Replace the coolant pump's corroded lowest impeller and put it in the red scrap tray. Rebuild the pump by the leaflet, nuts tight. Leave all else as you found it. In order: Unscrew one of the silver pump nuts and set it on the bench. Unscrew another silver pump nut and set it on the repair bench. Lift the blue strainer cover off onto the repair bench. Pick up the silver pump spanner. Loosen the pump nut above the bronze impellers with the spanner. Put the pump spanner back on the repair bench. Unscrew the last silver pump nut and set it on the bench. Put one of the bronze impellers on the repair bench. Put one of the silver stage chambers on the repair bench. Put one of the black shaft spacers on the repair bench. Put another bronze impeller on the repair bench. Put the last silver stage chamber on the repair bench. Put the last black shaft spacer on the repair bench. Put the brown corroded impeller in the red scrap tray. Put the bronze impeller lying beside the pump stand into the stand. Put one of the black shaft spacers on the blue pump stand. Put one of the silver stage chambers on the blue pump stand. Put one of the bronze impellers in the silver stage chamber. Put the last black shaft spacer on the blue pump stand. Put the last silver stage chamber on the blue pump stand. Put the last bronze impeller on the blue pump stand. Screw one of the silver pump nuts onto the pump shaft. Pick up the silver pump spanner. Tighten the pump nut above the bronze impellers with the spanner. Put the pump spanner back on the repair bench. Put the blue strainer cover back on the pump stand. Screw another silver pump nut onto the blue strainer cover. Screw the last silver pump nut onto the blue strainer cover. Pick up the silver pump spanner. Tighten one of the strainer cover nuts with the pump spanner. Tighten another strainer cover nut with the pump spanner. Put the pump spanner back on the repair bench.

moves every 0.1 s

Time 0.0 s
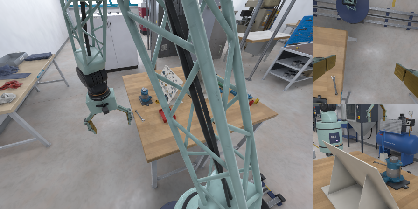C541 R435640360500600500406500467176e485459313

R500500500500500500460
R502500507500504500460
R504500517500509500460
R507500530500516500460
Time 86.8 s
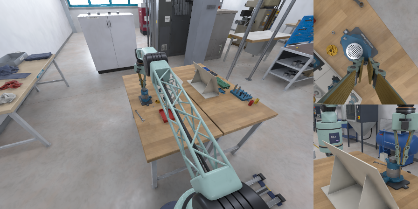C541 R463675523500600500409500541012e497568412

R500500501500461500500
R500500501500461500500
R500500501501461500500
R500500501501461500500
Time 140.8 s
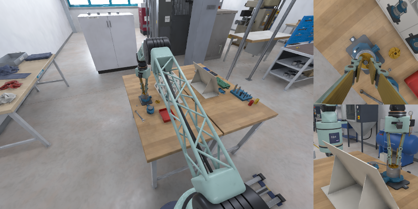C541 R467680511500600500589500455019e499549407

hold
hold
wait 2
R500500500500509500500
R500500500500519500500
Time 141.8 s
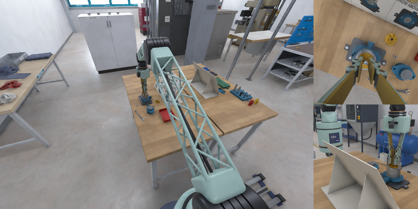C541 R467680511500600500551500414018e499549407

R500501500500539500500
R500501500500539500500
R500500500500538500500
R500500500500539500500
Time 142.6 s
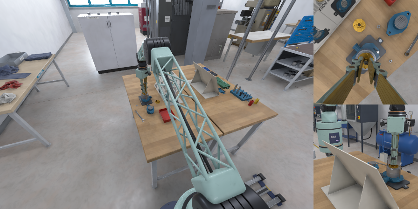C541 R467680511500600500443500418018e499549407

R500500500500538500500
R500500500500538500500
R500500500500539500500
R500500500500539500500
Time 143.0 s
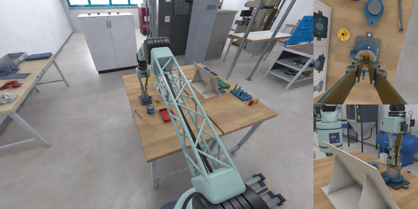C541 R467680511500600500404500471018e499549407

R500500500500539500500
R500500500500539500500
R500500500500538500500
R500500500500538500500
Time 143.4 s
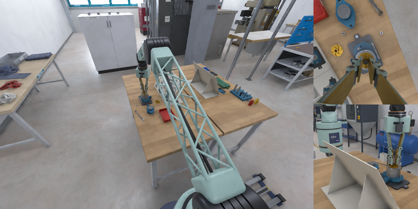C541 R467680511500600500405500530018e499549407

R500500500500539500500
R500500500500539500500
R500500500500539500500
R500500500500539500500
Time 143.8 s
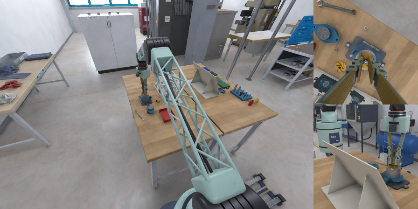C541 R467680511500600500439500579018e499549407

R500501500500539500500
R500500500500538500500
R500500500501538500500
R500500500501539500500
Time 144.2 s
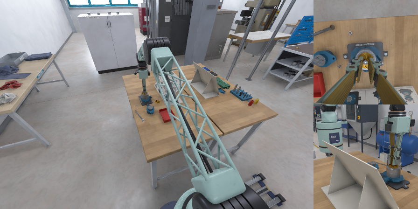C541 R467680511500600500494500600018e499549407

R500500500500539500500
R500500500500539500500
R500500500500539500500
R500500500500539500500
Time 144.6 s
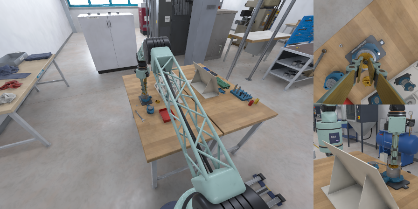C541 R467680511500600500552500585018e498549407

R500501501500536500500
R500500500500527500500
R500500500500517500500
hold
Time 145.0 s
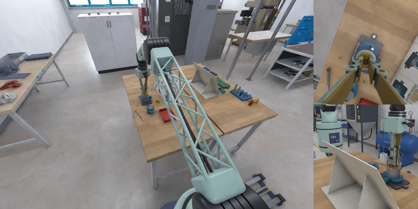C541 R467680511500600500583500556018e499549407

R500500500500501500491
hold
hold
hold
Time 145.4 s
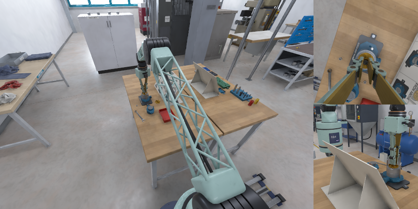C541 R467680511500600500584500555013e499550407

hold
hold
R500500500500500500496
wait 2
R500500500500491500500
R500500500500481500500
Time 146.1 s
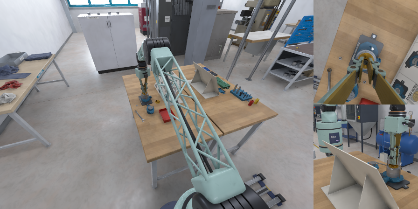C541 R467680511500600500580500560012e499550407

R500500500500471500500
R500500500500464500500
R500500500500461500500
R500500500500461500500
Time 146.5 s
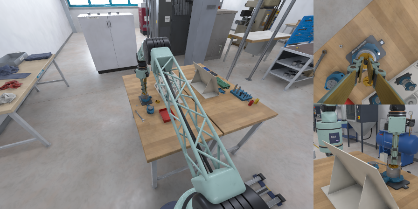C541 R467680511500600500540500592012e498549407

R501500501500462500500
R501500501500462500500
R500500501500461500500
R500500501500461500500
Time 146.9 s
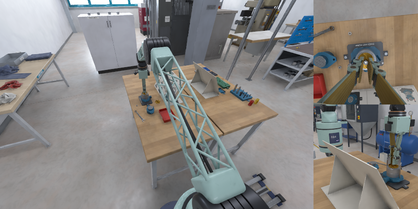C541 R467680511500600500482500598012e499549407

R500500501500461500500
R500500501501461500500
R500500501501461500500
R500500501500461500500
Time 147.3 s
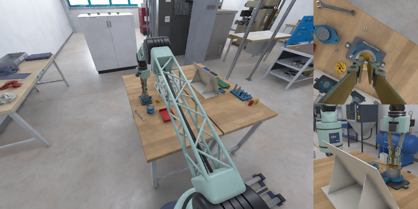C541 R467680511500600501429500570012e499549407

R500500501500462500500
R500500501500462500500
R500500501501461500500
R500500501500461500500
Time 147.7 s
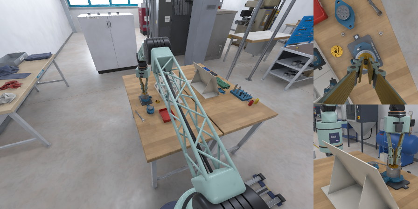C541 R467680511500600500402500518012e499549407

R500500501500461500500
R500500501500461500500
R500500501501462500500
R500500501501462500500
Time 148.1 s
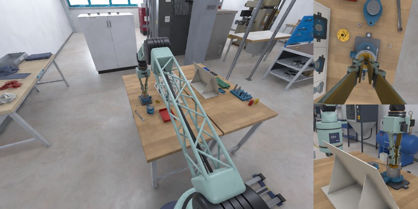C541 R467680511500600499406500466012e499549407

R500500501500461500500
R500500501500461500500
R500500501500461500500
R500500501501461500500
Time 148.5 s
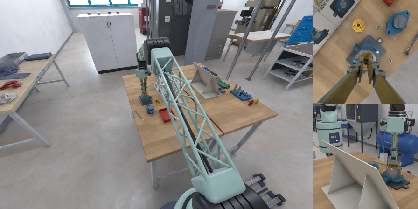C541 R467680511500600499448499414012e499550407

R500500501500461500500
R500500501500461500500
R500500501500462500500
R500500500501462501500
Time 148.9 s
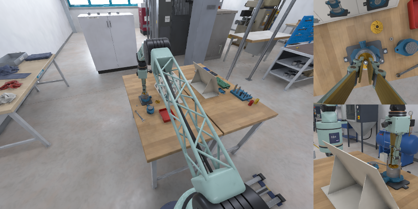C541 R467680511500600499506499400012e499550407

R500500500501461501500
R500500501500461500500
R500500501500461499500
R500500501500460500500
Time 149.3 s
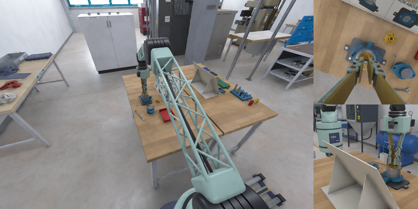C541 R467680511500600499561499421012e499550407

R500500500501464500500
R500500500500473500500
R500500500500483500500
hold
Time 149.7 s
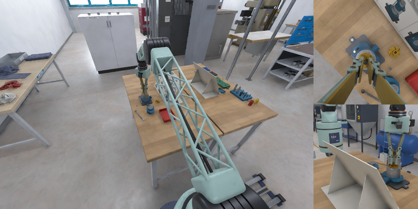C541 R467680511500600500589500454012e499550407

R500501500500499500510
R500501500500500500505
hold
R500500500
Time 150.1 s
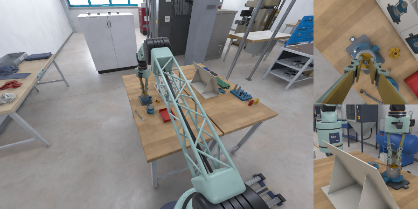C541 R467680511500600500589500455022e499550407

hold
hold
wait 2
R500500500500509500500
R500500500500519500500
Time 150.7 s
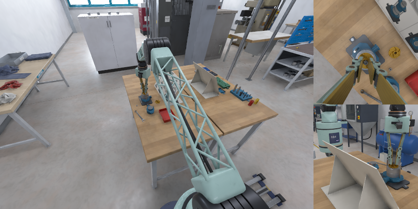C541 R467680511500600500587500450018e499550407

R500500500500529500500
R500500500500536500500
R500500500500539500500
R500500500500539500500
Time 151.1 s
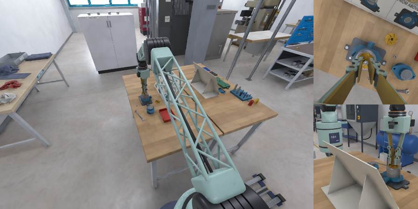C541 R467680511500600500551500414018e499550407

R500500500500539500500
R500500500500539500500
R500500500500539500500
R500500500500539500500
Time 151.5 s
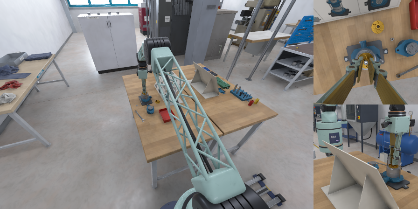C541 R467680511500600500493500400018e499549407

R500500500500539500500
R500500500500538500500
R500500500500538500500
R500500500500539500500
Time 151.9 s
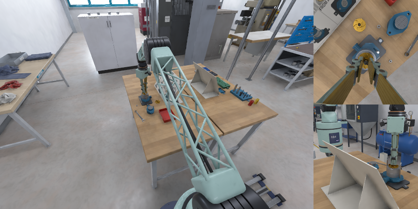C541 R467680511500600500438500422018e499549407

R500500500500539500500
R500499500500539500500
R500499500500539500500
R500500500500539500500
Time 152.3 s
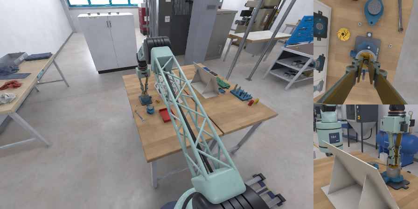C541 R467680511500600500404500471018e499549407

R500501500499539500500
R500500500500539500500
R500500500500538500500
R500499500500539500500
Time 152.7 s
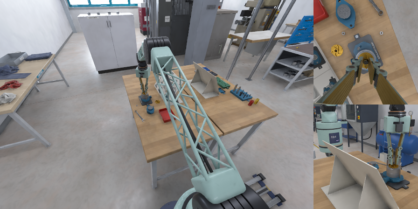C541 R467680511500600500403500523018e499549407

R500500501500539500500
R500500500500538500500
R500500500500539500500
R500501500500539500500
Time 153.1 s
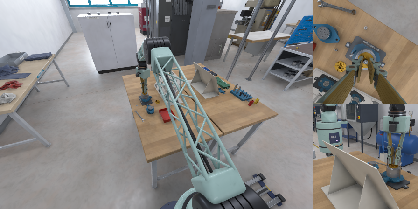C541 R467680511500600500439500579018e499549407

R500501500500539500500
R500500500500539500500
R500500500500538500500
R500500500500539500500
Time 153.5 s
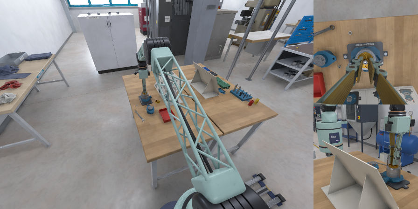C541 R467680511500600500495500600018e499549407

R500500500500539500500
R500500500500538500500
R500500500500539500500
R500500500500540500500
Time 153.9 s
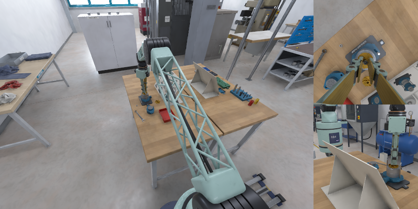C541 R467680511500600500552500585018e499550407

R500500500500536500500
R500500500500527500500
R500500500500516500500
R500500500500507500500
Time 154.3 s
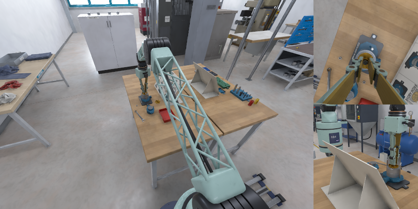C541 R467680511500600500583500556018e499550407

R500500499500501500491
hold
hold
R500500501
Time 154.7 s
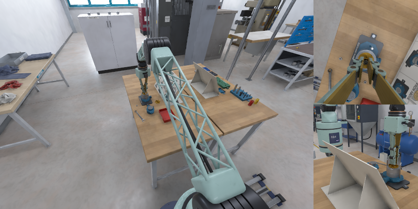C541 R467680511500600500584500555013e499549407

hold
R500500501501500500495
R500500501501500500504
hold
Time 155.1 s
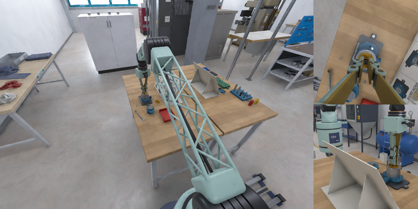C541 R467680511500600500584500555012e499549407

hold
hold
hold
R500500501500491500500
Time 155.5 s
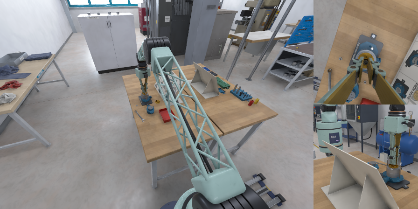C541 R467680511500600500583500556012e499549407

R500500501500481500500
R500500501500471500500
R500500501501464500500
R500500501501461500500
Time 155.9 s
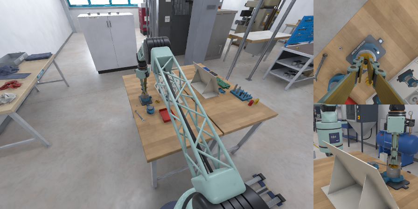C541 R467680511500600501548500588012e499549407

R500500501500460500500
R500500501500460500500
R500500501500460500500
R500500501501461500500
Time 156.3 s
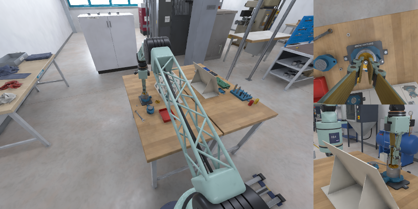C541 R467680511500600500489500599012e499549407

R500500501500461500500
R500500501500461500500
R500500501500461500500
R500500501501461500500
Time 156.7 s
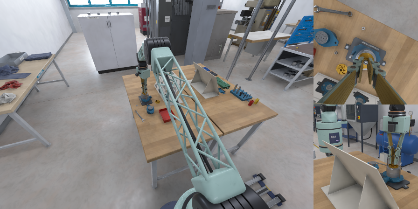C541 R467680511499600500434500576012e499549407

R500500501501461500500
R500500501501461500500
R500500501500461500500
R500500501500461500500
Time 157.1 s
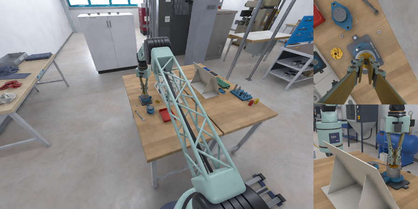C541 R467680511499600499403499525012e499549407

R500500501500461500500
R500500500501461500500
R500500500501461500500
R500500500501461500500
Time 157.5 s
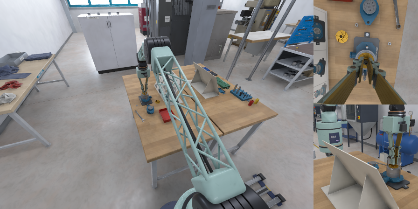C541 R467680511499600500406499466012e499549407

R500500501500461500500
R500500501500461500500
R500500501500462500500
R500500500500461500500
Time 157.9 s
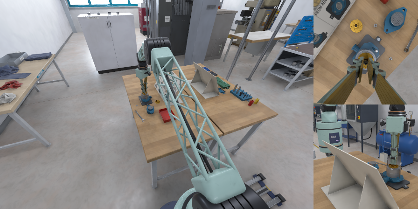C541 R467680511499600499442499419012e499550407

R500500500501461500500
R500500500501462500500
R500500501500462500500
R500500501500461499500
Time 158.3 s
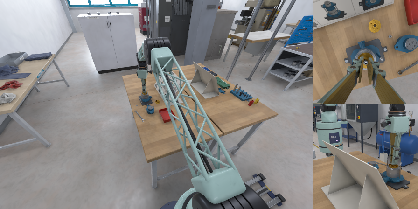C541 R467680511500600499498499400012e499549407

R500500501500461500500
R500500500501461500500
R500500501500461500500
R500500501500461500500
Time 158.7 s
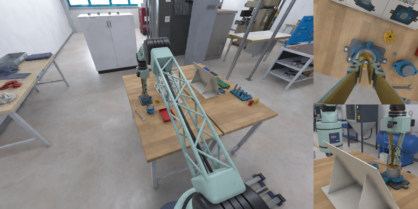C541 R467680511500600499555499417012e499550407

R500500501500461500500
R500500501501464500500
R500500501501473500500
R500500501500483500500
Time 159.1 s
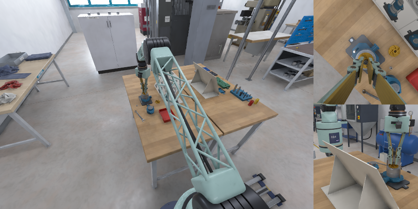C541 R467680511500600500588499452012e498549407

hold
R500500501500499500510
R500500501501500500505
hold
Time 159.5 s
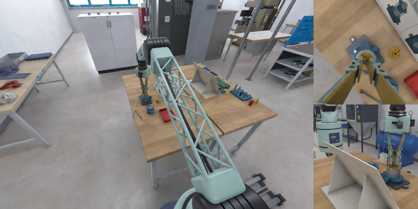C541 R467680511500600500589500455022e498550407

hold
hold
hold
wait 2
R500500500500509500500
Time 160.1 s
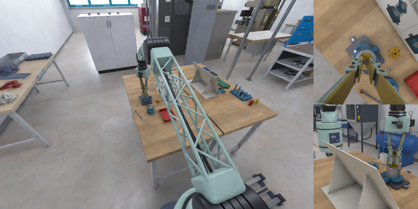C541 R467680511501600500589500455018e498549407

R500500500500519500500
R500500500500529500500
R500500500500537500500
R500500500500540500500
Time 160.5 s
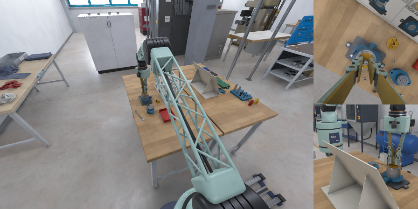C541 R467680511501600500563500422018e498549407

R500500500500539500500
R500500500500539500500
R500500500500539500500
R500500500500539500500
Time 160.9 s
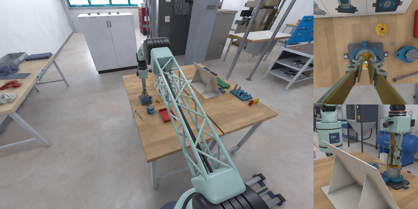C541 R467679511500600500507500400018e499550407

R500500500500538500500
R500500499500538500500
R500500499500539500500
R500500500500539500500
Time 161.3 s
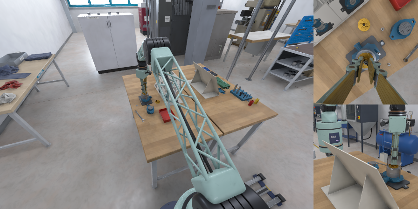C541 R467680511500600500450500414018e499549407

R500500501500539500500
R500500500500539500500
R500500500500538500500
R500500500500539500500
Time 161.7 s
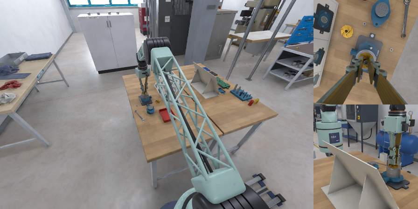C541 R467679511500600500410500457018e499549407

R500500500500539500500
R500500500500539500500
R500499500500538500500
R500500500500539500500
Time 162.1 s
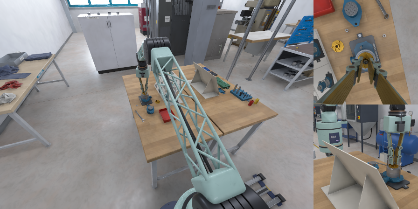C541 R467679511500600500401500516018e499549407

R500500500500539500500
R500500500500538500500
R500500500500539500500
R500500500500539500500
